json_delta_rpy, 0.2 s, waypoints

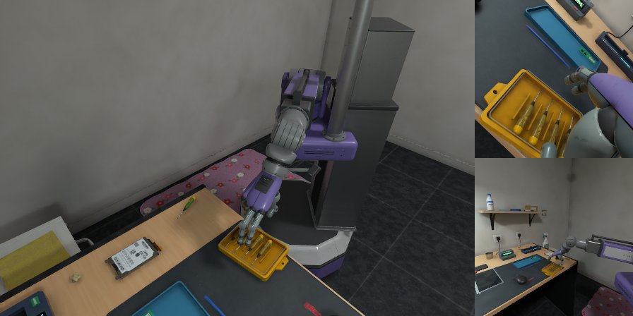R 231 609 64, -3 -4 -100, 59 80 -5, 91, tips 17 24 104, 26 129 101, 4 131 109, -9 31 79, -18 32 70. Camera 282 1109 625, 3 -81 -58, -100 -4 1

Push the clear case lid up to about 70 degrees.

{"arm": {"position": {"x": 5.6, "y": 9.6, "z": -17.7}, "rotation": {"roll": 0.1, "pitch": -0.1, "yaw": 0.0}, "grip": 1.00, "thumb": {"thumb_x": 0.0, "thumb_y": 0.0, "thumb_z": -0.1}, "index": {"index_x": 0.2, "index_y": 5.0, "index_z": -2.4}, "middle": {"middle_x": 0.0, "middle_y": 8.9, "middle_z": -4.3}, "ring": {"ring_x": -0.1, "ring_y": -0.1, "ring_z": -0.4}, "little": {"little_x": 0.6, "little_y": -0.2, "little_z": -0.4}}}
